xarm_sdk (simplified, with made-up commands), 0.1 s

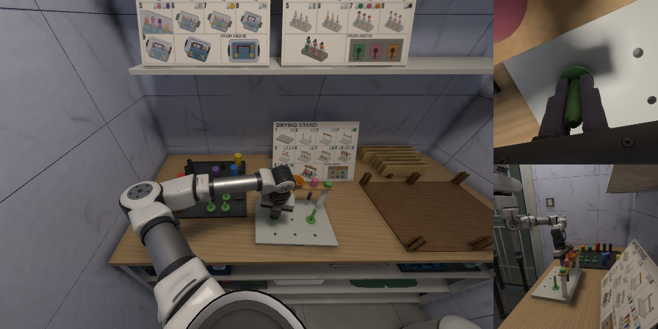R 638 -114 64, 15 -3 -99, -21 -98 0, 12. Base. Camera 255 -1 638, 76 -1 -65, -1 -100 0
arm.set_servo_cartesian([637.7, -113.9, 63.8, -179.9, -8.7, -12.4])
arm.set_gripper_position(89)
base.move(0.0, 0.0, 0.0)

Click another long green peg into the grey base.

arm.set_servo_cartesian([637.7, -113.9, 57.8, -179.8, -8.7, -12.4])
arm.set_gripper_position(4)
